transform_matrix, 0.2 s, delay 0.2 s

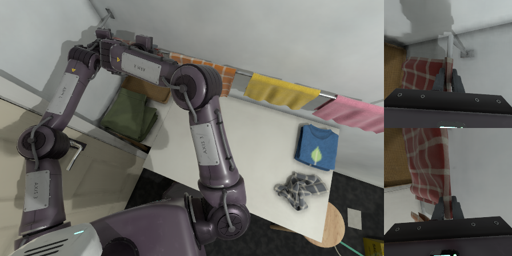R 733 -154 414, 66 -37 -66, 52 -41 75, 15. L 868 21 416, 88 -9 -46, 41 -33 85, 14. Base. Camera 141 -205 988, 33 -1 -94, -28 -96 -9
right matrix: 0.541 0.523 0.659 0.733 0.838 -0.406 -0.366 -0.154 0.076 0.749 -0.658 0.414; gripper: 0.015
left matrix: 0.226 0.414 0.882 0.868 0.940 -0.329 -0.087 0.021 0.254 0.849 -0.464 0.416; gripper: 0.014
base: 0.000 0.000 0.000

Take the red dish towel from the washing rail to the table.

right matrix: 0.541 0.518 0.662 0.728 0.837 -0.410 -0.363 -0.150 0.083 0.751 -0.655 0.423; gripper: 0.012
left matrix: 0.226 0.410 0.883 0.862 0.941 -0.327 -0.088 0.025 0.253 0.851 -0.460 0.423; gripper: 0.011
